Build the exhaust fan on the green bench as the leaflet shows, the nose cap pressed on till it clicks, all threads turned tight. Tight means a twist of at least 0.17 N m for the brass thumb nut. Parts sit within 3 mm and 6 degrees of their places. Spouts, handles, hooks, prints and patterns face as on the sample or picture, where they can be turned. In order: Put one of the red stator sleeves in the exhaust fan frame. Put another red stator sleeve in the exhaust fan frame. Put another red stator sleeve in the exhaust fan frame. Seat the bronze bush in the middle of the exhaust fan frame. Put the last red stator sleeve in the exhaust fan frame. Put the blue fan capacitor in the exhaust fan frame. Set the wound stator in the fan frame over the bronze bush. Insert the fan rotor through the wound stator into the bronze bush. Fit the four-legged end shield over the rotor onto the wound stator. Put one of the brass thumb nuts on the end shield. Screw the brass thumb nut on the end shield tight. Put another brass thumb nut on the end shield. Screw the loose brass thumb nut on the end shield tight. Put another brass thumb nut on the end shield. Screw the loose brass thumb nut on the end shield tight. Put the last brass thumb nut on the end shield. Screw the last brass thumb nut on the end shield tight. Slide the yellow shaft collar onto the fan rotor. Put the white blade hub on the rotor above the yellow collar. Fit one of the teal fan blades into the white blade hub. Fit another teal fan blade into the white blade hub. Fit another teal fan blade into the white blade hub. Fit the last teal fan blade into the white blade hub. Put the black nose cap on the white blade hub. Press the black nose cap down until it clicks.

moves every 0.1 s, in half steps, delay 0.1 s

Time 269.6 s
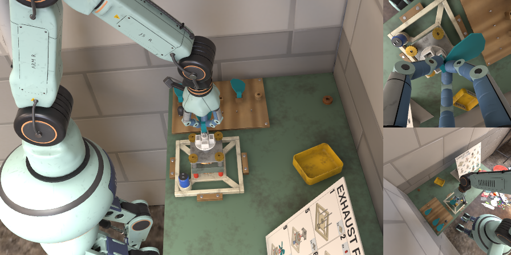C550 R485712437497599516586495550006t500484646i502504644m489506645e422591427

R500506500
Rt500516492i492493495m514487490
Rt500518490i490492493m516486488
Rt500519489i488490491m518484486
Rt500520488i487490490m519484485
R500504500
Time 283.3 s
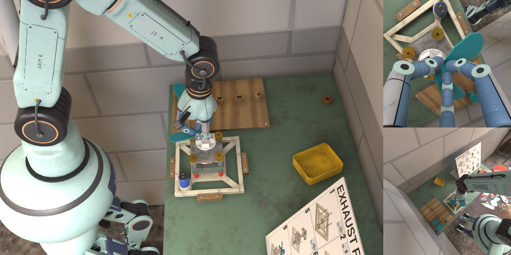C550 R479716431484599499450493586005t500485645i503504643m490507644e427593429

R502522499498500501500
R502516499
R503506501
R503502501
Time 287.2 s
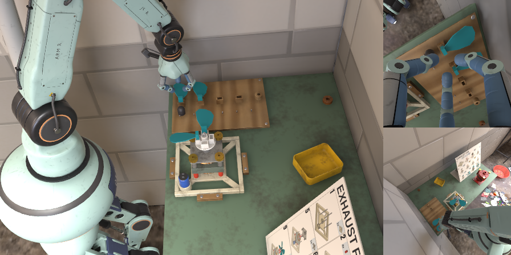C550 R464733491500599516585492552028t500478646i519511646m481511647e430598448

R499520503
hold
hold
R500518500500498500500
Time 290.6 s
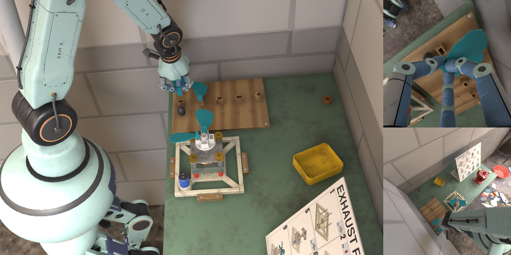C550 R465727489502599517590491543005t500485646i505503642m491508645e426595444

R522412446501548502500
R523416444500556500500t500518490i488495492m519481484
R523420444500560500500
R523424444500562500500
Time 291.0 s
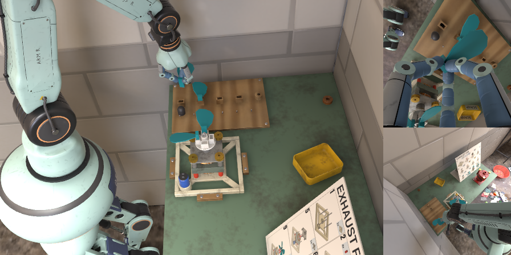C550 R470709477508598516600491504005t500485646i505503642m491508645e411589431

R527438438498562501500
R532462428498562501500m518480484
R536482422500562500500
R538494415500562500500
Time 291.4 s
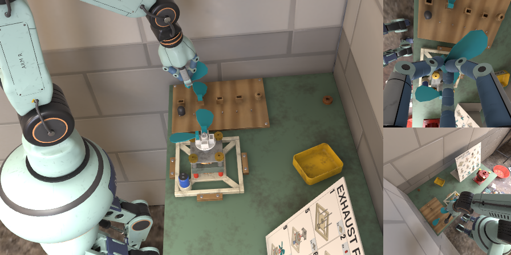C550 R477699462514598511590492458005t500485646i505503642m491507645e403587426

R540504409497562499500
R542510404497560499500i488496493m518479484
R541516407499554498500
R541522411499548498500
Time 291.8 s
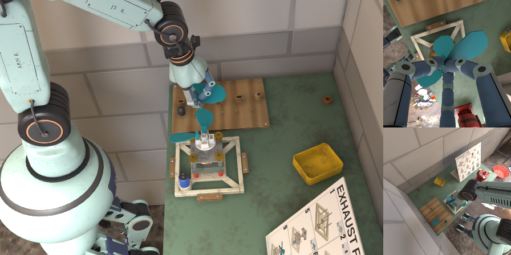C550 R485700441517598504564492423005t500485646i504503642m490507646e405587427

R533530429498538501500
R519540460498524501500
R507536484497510499500
Rt500516491i492499496m515480486
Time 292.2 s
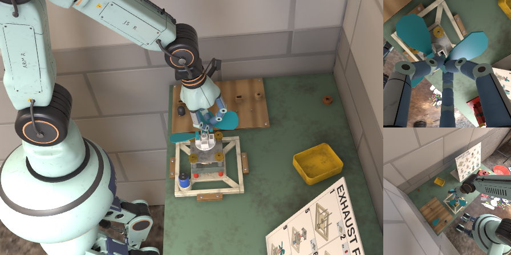C550 R490708431517599500547492412005t500485646i504503642m490507646e413589427

R500504500t500513493i496502499m511481489
hold
R500500500500500500500m513481488
R500502500501502504500i496500498
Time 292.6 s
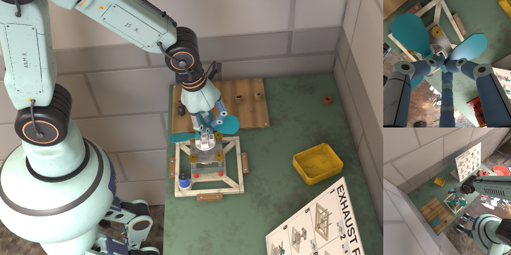C550 R490708431518598499547491412007t500485646i504505643m489506646e413589427

R501504497501506508500
R503506497501508513500t500515492i495499497m514482487
R504510499500508511500
R502510499500506506500i495498497m515481486
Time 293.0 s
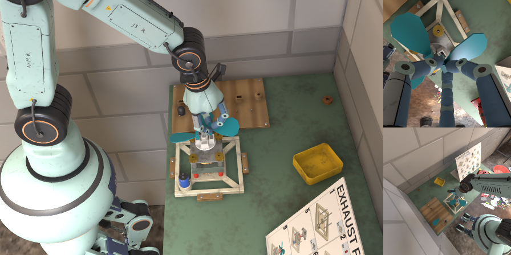C550 R490709431510599499543495410007t500485646i504504642m489506646e418590428

R500504500t500516492m516481486
R498500501501500502500t500516491i494498497m516480485
R500500500t499517491
hold
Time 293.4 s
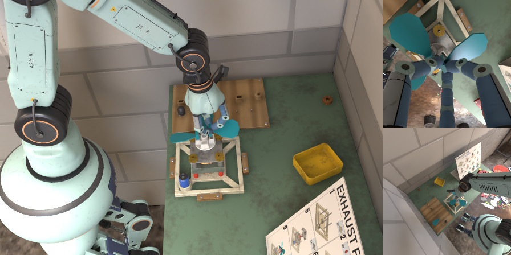C550 R490710431509600500543496410006t500485646i504504642m489506646e419590428

R500502500499498498500
R498502501499496496500
R498502501500494496500
R500502500500494496500
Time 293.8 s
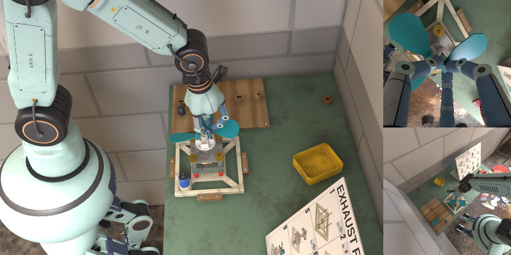C550 R490710431511599500545495411006t500485646i504504642m489506646e418590428

R499506498499496496500t499517491i495498497m517480485
R500508500
R500510500
R500510500
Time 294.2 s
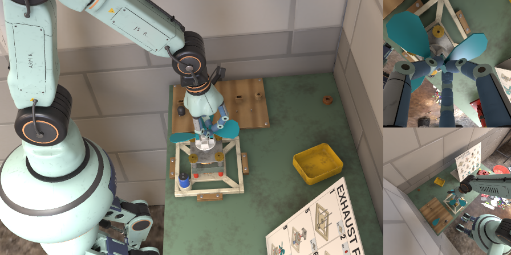C550 R490712431512599499546494412006t500485646i504504642m489506646e418590428

R500508500
R500506500t499518490i495497497m517479484
R500500500t499520489i493496496m519478482
Rt499519489
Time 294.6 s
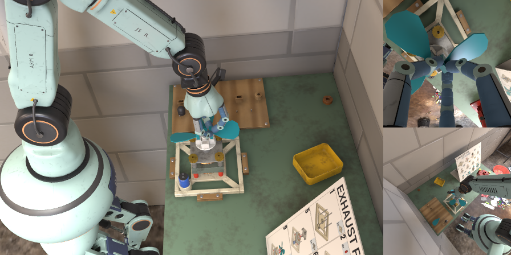C550 R490712431512599499546494412006t500485646i504504642m489506646e419590428

Rt499519489
Rt499519490
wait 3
R500502500t499519489i494497496
R500504500
R498506501
R498510501t499519490i495497497
R500512500501500502500
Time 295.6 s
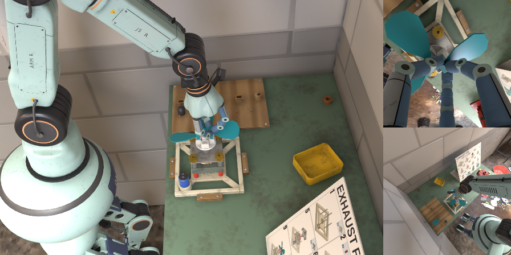C550 R490713431513599499546493412006t500485646i503504642m490506646e419590428

R500514500501498502500
R500514500
R498516501t499519490i496497498
R498516501501498502500t499519489
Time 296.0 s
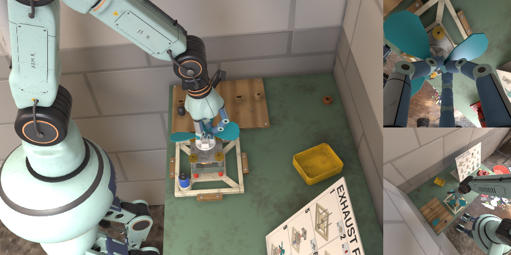C550 R490715431512599500547494412006t500485646i504504642m490506646e421591428

R498516501t499519489m519478482
R500518500t499519490
R498518501500498500500t499518490
R498518501t499518490i496497498
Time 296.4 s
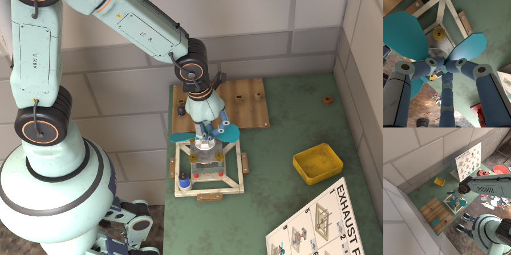C550 R490717431511599500548495412006t500485646i504504642m490506646e422592428

R497520499499498503500t499518490
R497518499499498503500t500517491i488491490m522487485
R496512500
R496508500
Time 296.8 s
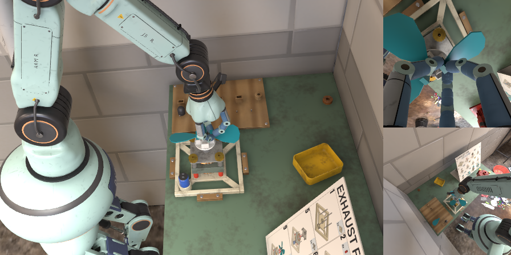C550 R490717431511599500549495413005t500486645i504504642m491507645e423592428

R496502500
hold
R497502499
hold
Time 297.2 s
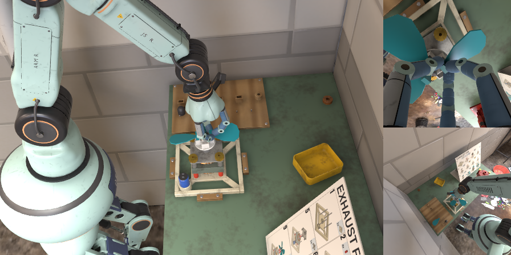C550 R490717431511599500549495413005t500485645i504503642m492508645e423592428

hold
R497500499t500512494i490494493m514489490
R497498499t500504498i497498498m504497497
R499494498t500499500i501501500m499501500
R499488498t500497500i503502500m497502500
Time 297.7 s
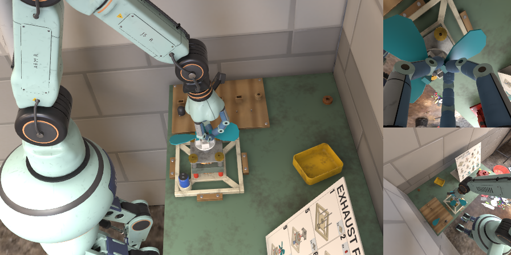C550 R490716431510599500549495413007t500485646i505504642m491508646e422591428

R499482498t500495500i506503500m495503500
R497482499t500494500i510505502m492503500
R500488500t500494501i510505504m493501501
Rt500499501i508504504
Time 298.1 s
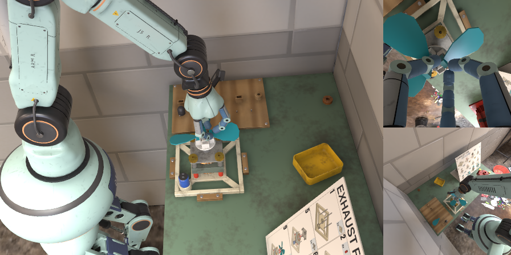C550 R490713431511599500549495413020t500479646i511507643m485511646e419591428

hold
Ri503501501
R498498501
R498482507500502500500m499500500
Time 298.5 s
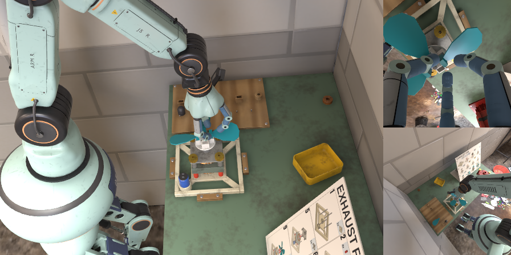C550 R490713431511599500549495413026t500479647i518510646m482511646e419590428

R497464520501504502500
R491464553503508503500
R485474583506514504500
R483486599507520506500
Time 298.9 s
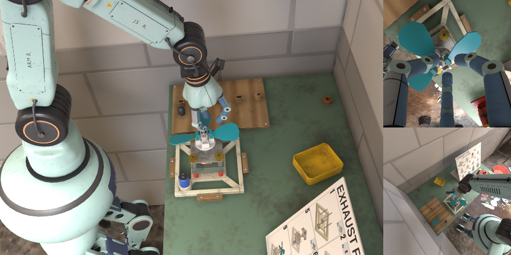C550 R488706439509600501545497411027t500479647i518510646m481511646e415589429

R484496603507522508500
R483510605510522509500
R482526602510524509500
R483544595509526507500
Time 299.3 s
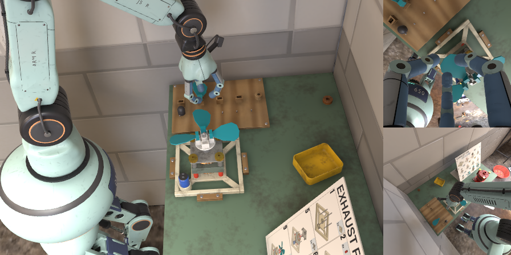C550 R484707461504600505530503405027t500479647i518510646m481511646e419591433

R486558587511524506500
R486568585511524506500
R486572580511522506500
R487572576510518505500
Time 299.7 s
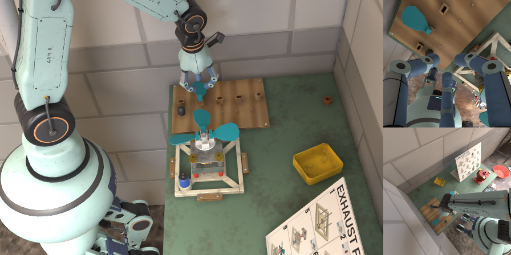C550 R481719480501599510512510401027t500479647i518510646m481511646e429596442

R489572566508516503500
R493564543505512502500
R496550519504506500500
R498528505
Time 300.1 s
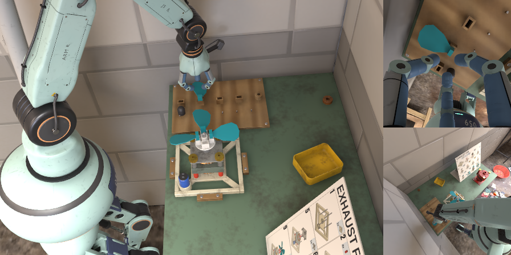C550 R479733492499599514501514401027t500479647i518510646m481511646e438603450

hold
hold
hold
R503518497499500498500
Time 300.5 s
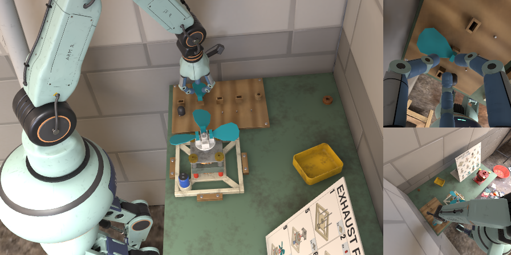C550 R478736493500599515501515401027t500479647i518510646m481511646e438603451

R505536496
R503540497
R500536500
R500522500
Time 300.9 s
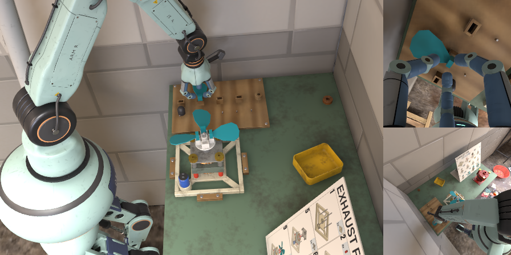C550 R479743492501599515501515401027t500479647i518510646m481511646e443607454

R500506500
Rt500499500
hold
Rt500505500i496498500m504498500
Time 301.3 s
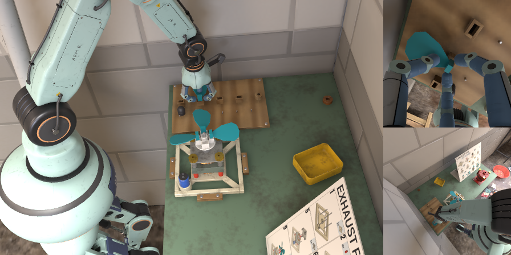C550 R479744492501599515501515401027t500479647i518510646m481511646e443608454

hold
Rm504498500
Rt500506499i496498500m504498500
Rt500506499i496498500m504498500
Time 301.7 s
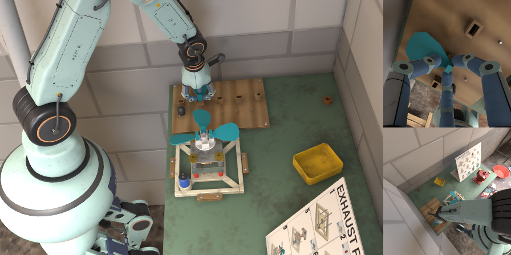C550 R479744492501599515501515401019t500482647i515509646m485509647e443607454

Rt500506500i496498500m500499500
Rt500505500i496498500m499500500
Rt500505500i501500500
Rt500506499
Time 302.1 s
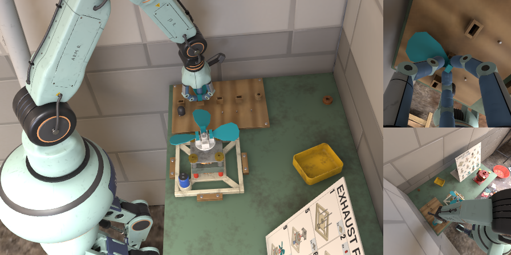C550 R479744492501599515501515401014t500488647i512507647m484509647e443607454

Rt500506499i501500499
Rt500506500
Rt500505500
Rt500506497i491495496m510494495
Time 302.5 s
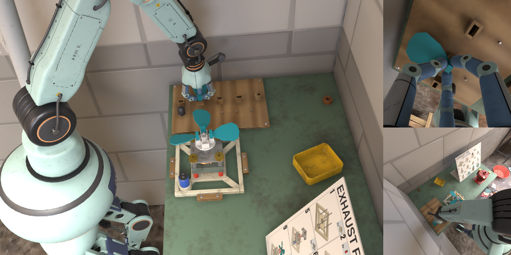C550 R479744492501599515501515401012t500493647i513507646m484509647e443607454

Rt500512492i483490490m519489489
Rt500517487i477487484m525486483
Rt500516489i479489486m524488485
hold
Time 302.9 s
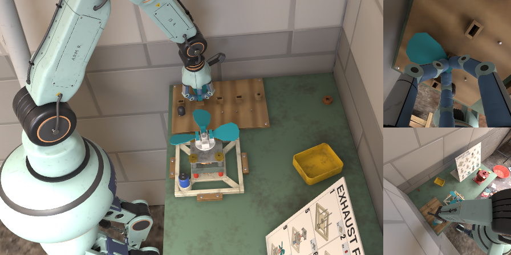C550 R479744492501599515501515401005t500496645i510504645m486506646e443607454

Rt500514491
hold
R499498498
R499480498
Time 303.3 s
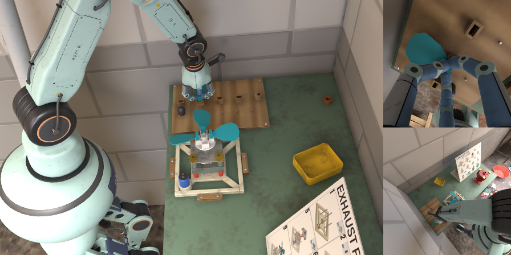C550 R479744492501599515501515401005t500496645i510504645m486506646e443607454

R499454496500496500500
R500428489500480500500t500512493i482492489m520490488
R503414480500460500500t500508495i485494492m517492491
R504418471498446501500t500509495i484493491m518491490
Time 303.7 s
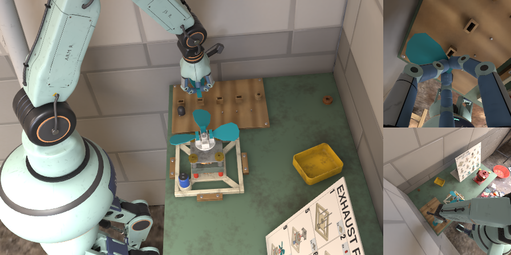C550 R479730490499599515516515403005t500496645i510504645m486507646e435600447

R503430464498438501500t500511493i482492489m520490488
R504438466500436500500t500513492i480491487m522489486
R505444468501436502500t500514491i479490486m523488485
R504448471499434503500
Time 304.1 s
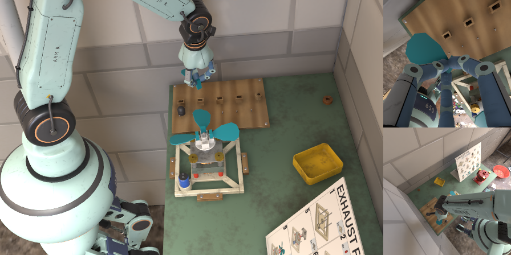C550 R480715482492599513559516421005t500495645i510504645m486506646e429596441

R504450473498434501500
R504454473498434501500
R504456473500434500500
R503462469500434500500
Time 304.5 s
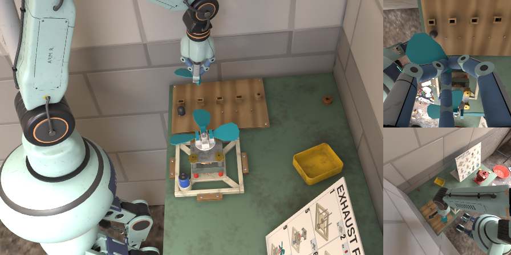C550 R481705476486599507590516460005t500495645i510504645m486506646e426594438

R501468465498436501500
R504478460498436501500
R506486455498434501500
R505492453498434501500
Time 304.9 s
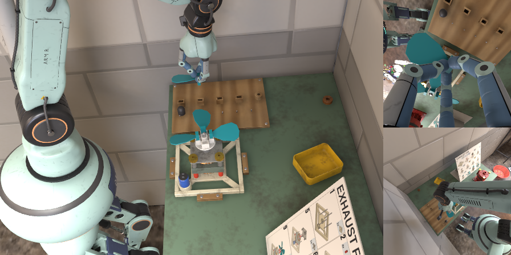C550 R481700467484599500599516507005t500495645i510504645m486506646e424593435

R505494451498434501500
R504498449498436501500
R504500449498436501500
R505502447498434501500
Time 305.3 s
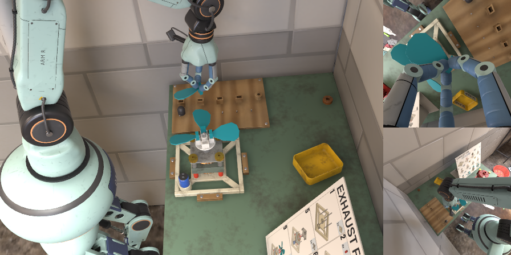C550 R482699456486599492583516553005t500495645i510504645m486506646e422592433

R505502447497434499500t500513492i478491485m524488484
R504504445497434499500
R503506441498434501500
R504506438498436501500
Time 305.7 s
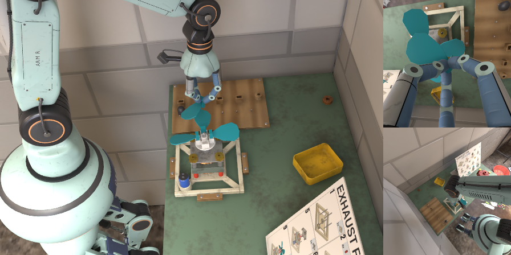C550 R483700443491599486548517586005t500495645i510504644m486506646e419590431

R504510434497436499500
R506516431497436499500
R504520434499440498500
R503530454499456498500
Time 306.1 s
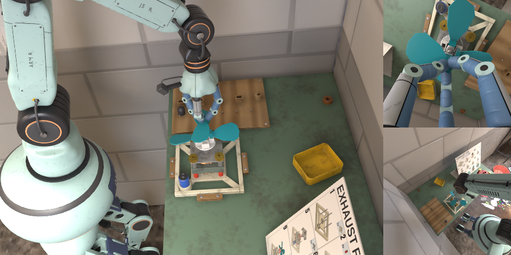C550 R485703428500599484503516599005t500495645i510504644m486506646e415589428

R501536476498474501500
R502524493498488501500t500510494i481492488m521490487
Rt500507496i485494491m517492490
hold
